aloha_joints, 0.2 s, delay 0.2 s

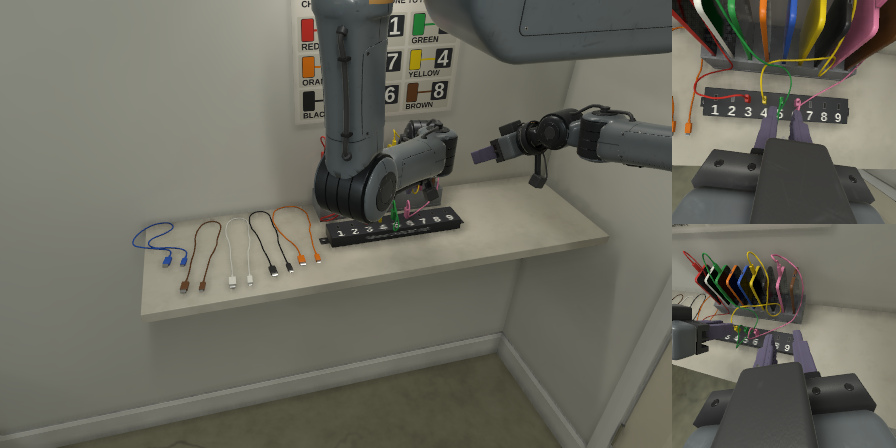R joints -37 2 0 117 -18 -26 -2, 364 -174 1004, 76 27 -59, 34 -94 0, 26. L joints -5 3 -49 89 39 -51 5, 402 1 925, 54 -6 -84, -10 -99 1, 21. Torso joints 748. Base. Camera -553 434 1514, 80 -23 -56, -27 -96 1
[-0.086, 0.045, -0.850, 1.551, 0.676, -0.889, 0.090, 0.23, -0.649, 0.039, 0.002, 2.044, -0.312, -0.456, -0.031, 0.28, 0.748, 0.000, 0.000, 0.000]

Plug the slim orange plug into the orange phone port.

[-0.243, 0.322, -0.825, 1.923, 0.545, -0.782, 0.085, 0.23, -0.649, 0.038, 0.002, 2.044, -0.310, -0.456, -0.033, 0.28, 0.748, 0.000, 0.000, 0.000]
